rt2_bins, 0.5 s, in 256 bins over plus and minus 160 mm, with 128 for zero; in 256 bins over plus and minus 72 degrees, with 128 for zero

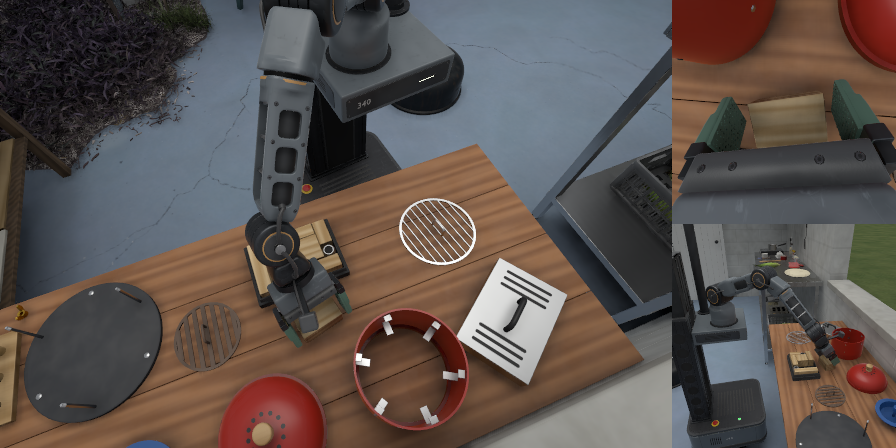R 575 -352 806, 54 8 -84, 12 -99 -2, 94. Base. Camera 742 -362 1434, -46 17 -87, 44 90 -6

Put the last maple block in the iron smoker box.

0 128 128 127 128 128 128 55 128 128 128
